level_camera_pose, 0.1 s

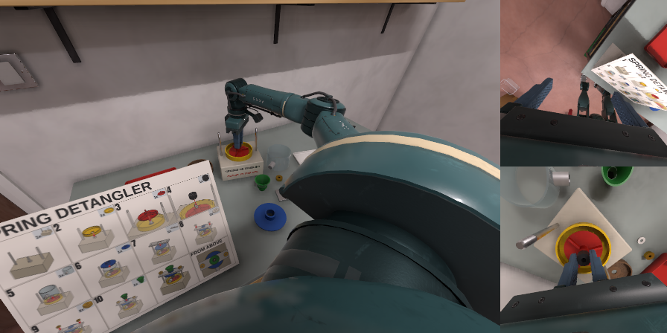R -45 426 623, -1 100 0, -32 0 -95, 22. L -482 161 9, 0 100 0, 63 0 78, 110. Base. Head -51 41. Camera 551, 0 66 75, 100 0 0
R489607406499600500468500405022 L379540252500600500563500578110 B500500500 E500500

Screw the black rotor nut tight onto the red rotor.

R489607406499600500473500404038 L379540253 E501500
